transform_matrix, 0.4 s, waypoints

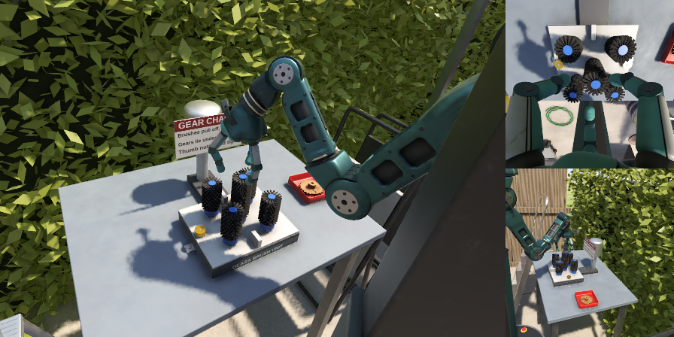R 166 393 215, 1 1 -100, 36 -93 -1, 69, tips 0 -43 152, 37 21 152, -37 22 153. Base. Camera -390 206 624, 79 22 -57, 33 -94 10
matrix: 0.931 0.365 0.010 0.166 0.365 -0.931 0.014 0.393 0.015 -0.009 -1.000 0.215; gripper: 0.069; thumb: 0.000 -0.043 0.152; index: 0.037 0.021 0.152; middle: -0.037 0.022 0.153
base: 0.000 0.000 0.000

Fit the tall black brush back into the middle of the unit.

matrix: 0.927 0.374 0.011 0.105 0.374 -0.927 0.009 0.445 0.014 -0.004 -1.000 0.255; thumb: 0.000 -0.043 0.153; index: 0.037 0.022 0.153; middle: -0.038 0.022 0.152
base: 0.000 0.000 0.001
